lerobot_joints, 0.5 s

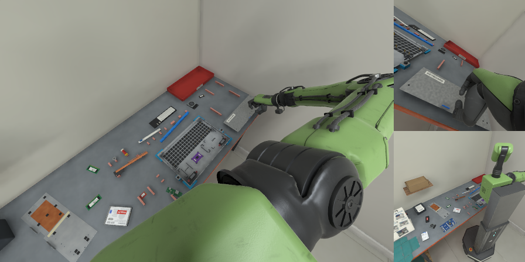R joints -49 88 72 25 80, 363 -586 85, 8 2 -100, 98 18 9, 5, tips 17 32 106, 18 62 108, 6 44 74, -10 40 66. Torso joints 759. Base. Camera 107 -36 698, 44 -27 -86, -53 -85 0
{"j1.pos": -48.8, "j2.pos": 87.6, "j3.pos": 72.2, "j4.pos": 24.8, "j5.pos": 80.2, "grip.pos": 6, "thumb_x.pos": 17.5, "thumb_y.pos": 32.1, "thumb_z.pos": 106.4, "index_x.pos": 17.9, "index_y.pos": 61.6, "index_z.pos": 107.5, "middle_x.pos": 6.2, "middle_y.pos": 43.5, "middle_z.pos": 74.4, "ring_x.pos": -10.2, "ring_y.pos": 40.0, "ring_z.pos": 66.2, "t1.pos": 758.5, "forward.pos": 0.0, "left.pos": 0.0, "turn_left.pos": 0.0}

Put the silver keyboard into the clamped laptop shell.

{"j1.pos": -48.8, "j2.pos": 87.5, "j3.pos": 72.3, "j4.pos": 24.6, "j5.pos": 80.1, "grip.pos": 6, "thumb_x.pos": 17.5, "thumb_y.pos": 31.7, "thumb_z.pos": 106.3, "index_x.pos": 17.3, "index_y.pos": 62.3, "index_z.pos": 107.5, "middle_x.pos": 5.8, "middle_y.pos": 43.5, "middle_z.pos": 74.4, "ring_x.pos": -10.2, "ring_y.pos": 39.6, "ring_z.pos": 65.7, "t1.pos": 706.7, "forward.pos": 0.0, "left.pos": 0.0, "turn_left.pos": 0.0}
